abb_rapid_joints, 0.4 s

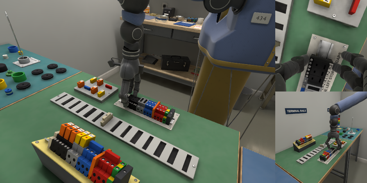R joints -17 108 0 129 -66 2 -43, 484 -556 38, 1 -1 -100, -100 8 -1, 61, tips 0 -38 177, 15 56 178, -15 35 178. Torso joints 631. Camera 983 -429 418, -81 -15 -56, -21 98 5
MoveAbsJ [-17.2,108.4,0.3,128.7,-65.6,1.7,-43.1], vmax, fine, tool0;
g_MoveTo 61.0;
Set_thumb [0.0,-37.5,177.1];
Set_index [15.2,56.5,178.4];
Set_middle [-15.2,35.4,178.0];
Set_torso [630.6];

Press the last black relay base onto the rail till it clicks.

MoveAbsJ [-17.3,108.3,0.3,128.8,-65.6,1.6,-43.0], vmax, fine, tool0;
g_MoveTo 75.8;
Set_thumb [0.0,-48.4,177.1];
Set_index [15.2,44.1,178.4];
Set_middle [-15.2,48.3,178.2];
